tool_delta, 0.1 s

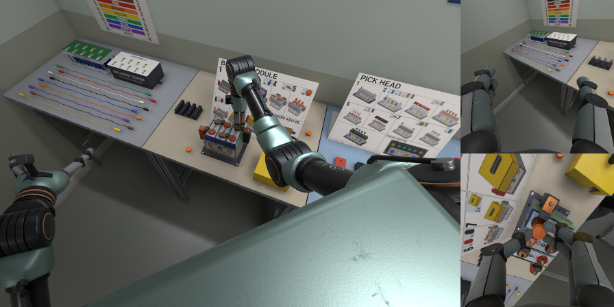R 29 628 528, 0 100 0, 13 0 -99, 15, tips 0 -15 145, 12 17 146, -12 16 146. L -445 452 262, -40 37 84, 91 25 32, 126, tips 0 75 145, 12 -74 147, -12 -74 147. Base. Camera 800, 0 86 51, 100 0 0

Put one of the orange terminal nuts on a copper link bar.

R500500503500500500486t500509497i500492497m500493498 L500500500500500500500 B500500500
